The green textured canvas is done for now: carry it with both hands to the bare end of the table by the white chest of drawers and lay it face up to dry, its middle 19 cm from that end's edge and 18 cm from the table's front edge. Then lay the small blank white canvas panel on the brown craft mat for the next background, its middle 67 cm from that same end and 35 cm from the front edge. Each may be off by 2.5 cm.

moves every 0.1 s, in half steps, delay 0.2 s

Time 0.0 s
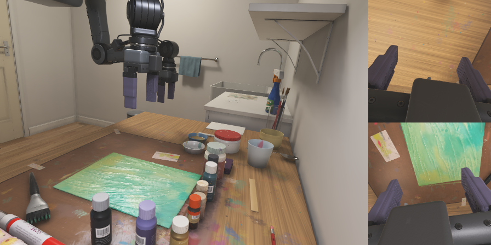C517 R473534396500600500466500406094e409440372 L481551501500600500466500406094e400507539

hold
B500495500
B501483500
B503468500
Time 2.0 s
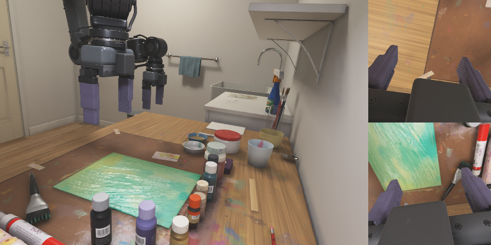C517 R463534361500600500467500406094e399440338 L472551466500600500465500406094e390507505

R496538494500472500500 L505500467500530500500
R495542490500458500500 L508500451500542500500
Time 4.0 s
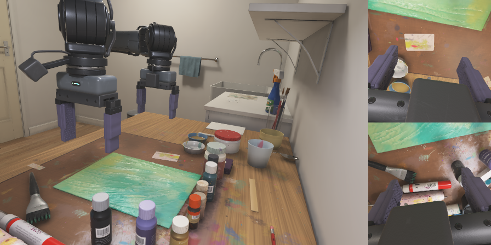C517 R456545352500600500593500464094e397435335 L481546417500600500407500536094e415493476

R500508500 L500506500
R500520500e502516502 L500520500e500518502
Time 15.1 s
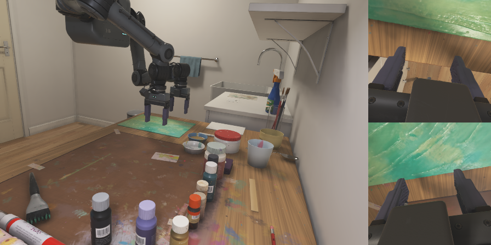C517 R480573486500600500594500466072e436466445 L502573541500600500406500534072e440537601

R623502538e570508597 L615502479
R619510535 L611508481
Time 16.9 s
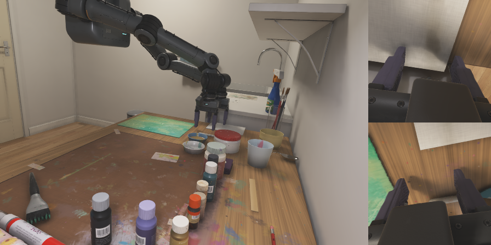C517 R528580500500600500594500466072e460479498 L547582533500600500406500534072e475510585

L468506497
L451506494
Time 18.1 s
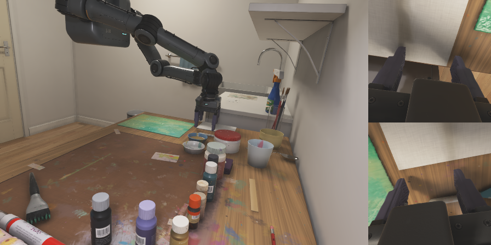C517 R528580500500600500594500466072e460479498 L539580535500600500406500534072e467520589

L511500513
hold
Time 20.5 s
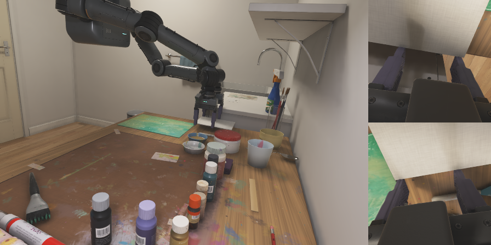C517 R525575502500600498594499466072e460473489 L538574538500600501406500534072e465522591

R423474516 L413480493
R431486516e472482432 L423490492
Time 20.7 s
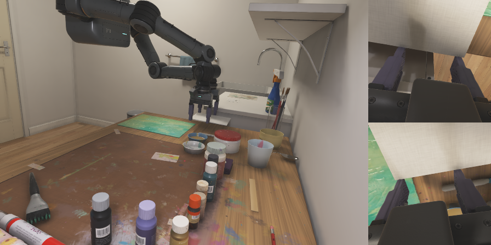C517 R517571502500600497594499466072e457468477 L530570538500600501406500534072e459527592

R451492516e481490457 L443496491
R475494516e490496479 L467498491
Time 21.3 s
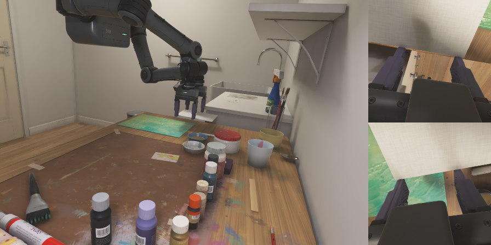C517 R504569502499600498594500466072e452465466 L517569539500600502406499534072e450533595

B500498500
B500493500
B500486500
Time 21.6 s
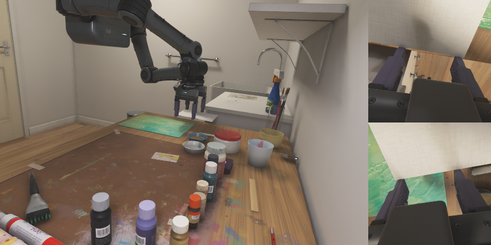C517 R504569502499600498594500466072e452465465 L517569539500600502406499534072e450533595

B500478500
B500471500
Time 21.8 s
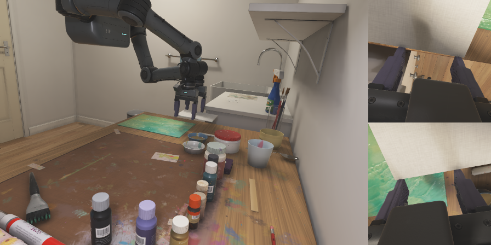C517 R504569502499600498594500466072e452465465 L517569538500600502406499534072e450533594

B500464500
B500457500
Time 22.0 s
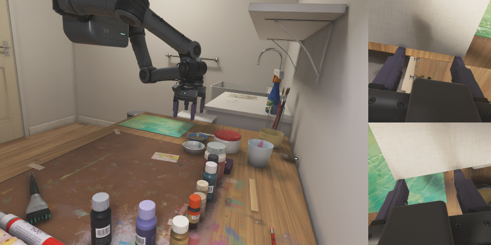C517 R502569496499600498594500466072e449465457 L515569532500600502406499534072e447533586

B499451500
B499446501
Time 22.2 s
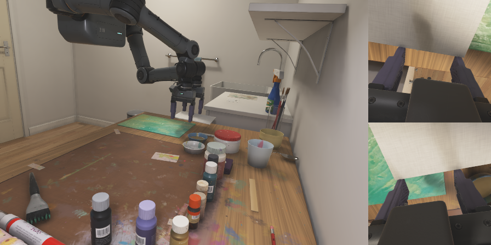C517 R500569490499600498594500466072e448465453 L513569526500600502406499534072e445533582

B500442501
L497498488 B500438500
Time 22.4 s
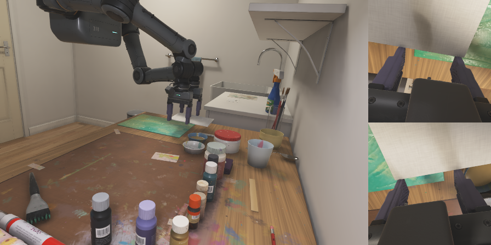C517 R495569477499600498594500466072e442465437 L508569513500600502406499534072e439533567

B499434500
B499432500
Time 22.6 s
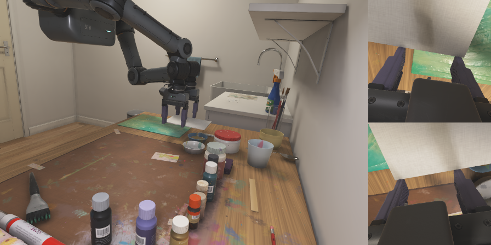C517 R491569465499600498594500466072e437465424 L504569501500600502406499533072e435533554

B500431500
B500431500
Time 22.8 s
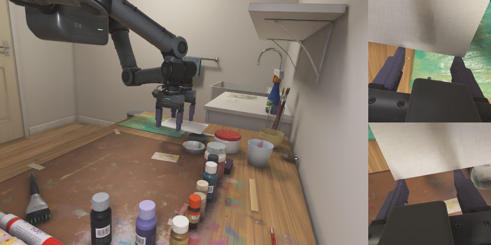C517 R487569454499600498594500466072e435465417 L500569490500600502406499533072e432533546

B499431501
B499432501
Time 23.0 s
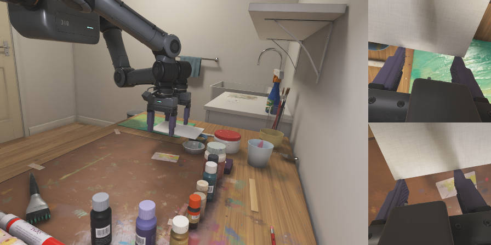C517 R481569439499600498594500466072e430465403 L494569476500600502406499534072e427533532

B500434500
B500437500
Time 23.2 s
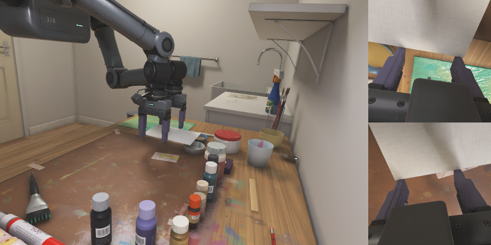C517 R475569421499600498594500467072e422465381 L488569458500600502406499533072e419533510

B499440500
B499445500
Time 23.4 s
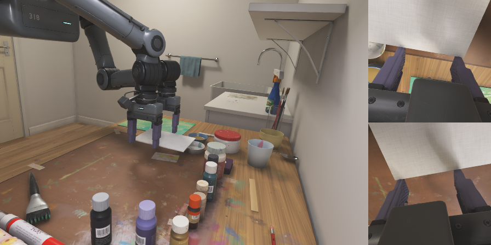C517 R471569411499600498594500467072e419465374 L484569447500600502406499533072e416533503

B499450500
B500456501
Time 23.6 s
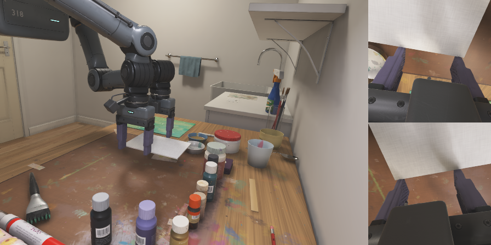C517 R465569395499600498594500467072e413465356 L478569431500600502406499533072e410533485

B500462501
B500468500
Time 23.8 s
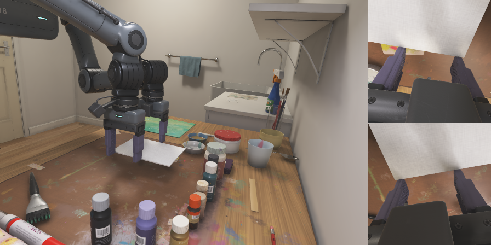C517 R462569387499600498594500467072e411465351 L475569424500600502406499533072e408533480

B500476500
B500483500
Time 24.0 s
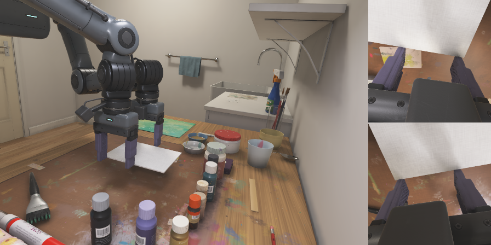C517 R459569377499600498594500467072e407465339 L472569414500600502406499533072e404533469

B500491500
hold
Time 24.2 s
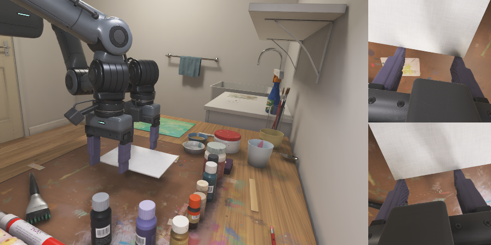C517 R457569372499600498594500467072e405465335 L470569409500600502406499533072e402533465

hold
hold
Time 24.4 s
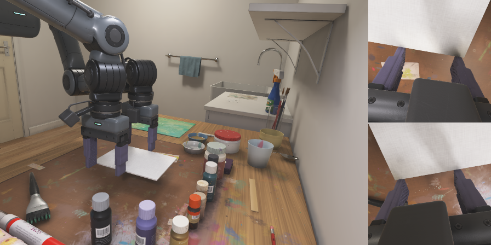C517 R457569371499600498594500467072e405465335 L470569408500600502406499533072e402533464

hold
R505504510 L497506486
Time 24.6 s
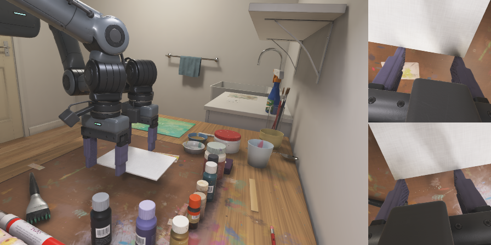C517 R457569372499600498594500467072e405465335 L470569408500600502406499533072e402533464

R505516510 L497518484
R503530508 L495532482
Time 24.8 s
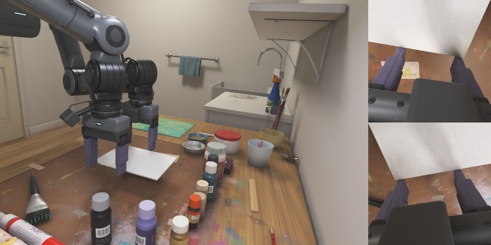C517 R457569372499600498594500467072e405466335 L470569408500600502406499533072e402533464

R500542506 L492544481
R502544506 L493546483
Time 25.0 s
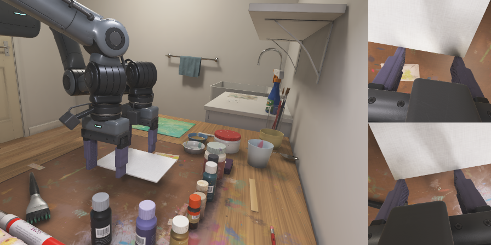C517 R457571371499600498594500467072e405467335 L470571408500600502406499533072e402533464

R503540508 L495542484
R505528512 L497528486
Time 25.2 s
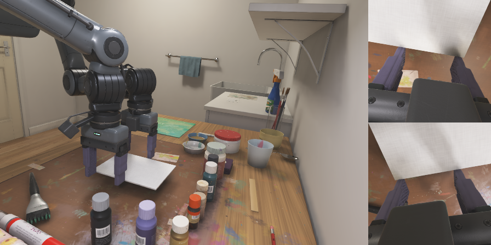C517 R456578370499600498594500467072e405471336 L469577407500600502406499533072e402533465

R505516514 L497516488
R507506513 L499506490
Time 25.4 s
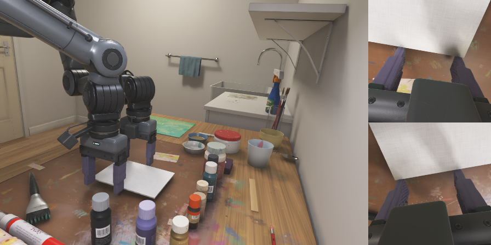C517 R456581370499600498594500467072e405473336 L469581406500600502406499533072e402533465

R505502516 L497504490
R505502516
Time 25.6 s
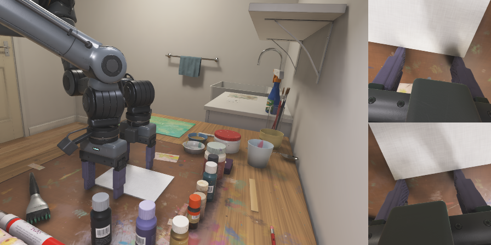C517 R456583369499600498594500467072e405474337 L469583406500600502406500533072e402533465

hold
hold
R503502510504500498522 L500502496496500500522
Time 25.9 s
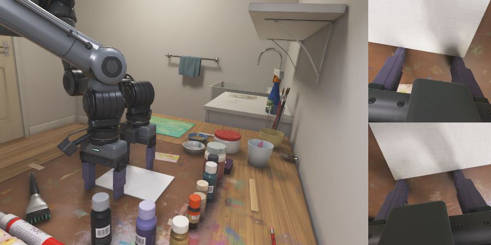C517 R456583369499600498594500467072e405474337 L469583406500600501406500533072e402533465

R500500502 L500502504
R498496494 L503498512
R495490488 L505490518
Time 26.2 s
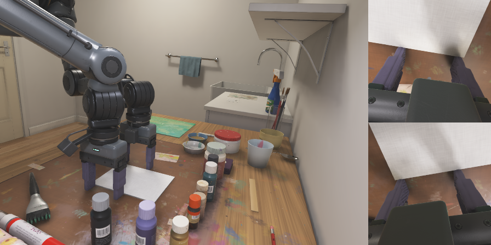C517 R456583369500600499594500467072e405474336 L469583406500600500406500533072e401533465

R497472488 L505472512500500500500
R498454494 L500456506
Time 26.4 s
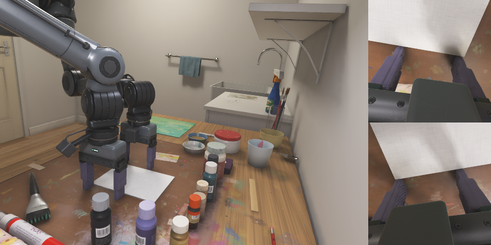C517 R456583369500600499594500467086e404474335 L470583407500600500406500533082e401534466

R486442495e490458473 L491444511
R470442498 L478442520
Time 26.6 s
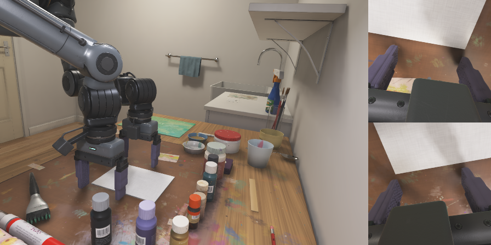C517 R456579368500600500594500467094e403471332 L470579409500600500406500533094e401534466

R458448497 L468450529
R452458498 L465458533
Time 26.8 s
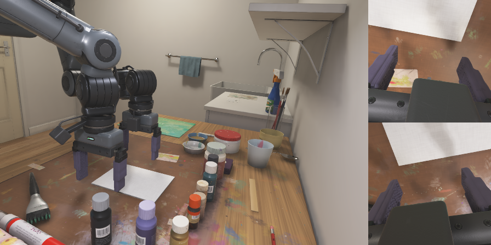C517 R454574367500600500594499467094e402468330 L470574409500600500406500533094e400534466

R462474497 L472474528
R474490498 L482490520
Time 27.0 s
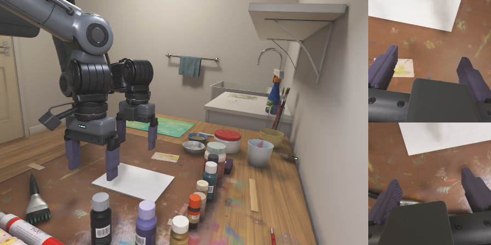C517 R448567367501600500594499467094e398463324 L465567413500600500406500533094e395536468

R488498499 L491498511
hold
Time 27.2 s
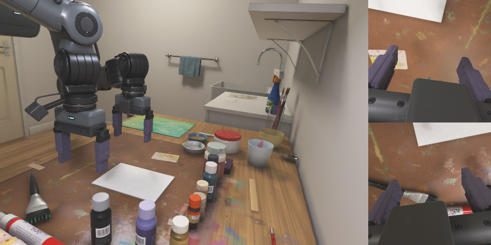C517 R445565367500600499594499467094e397462322 L462565416500600499406501533094e394537469

R500500500
hold
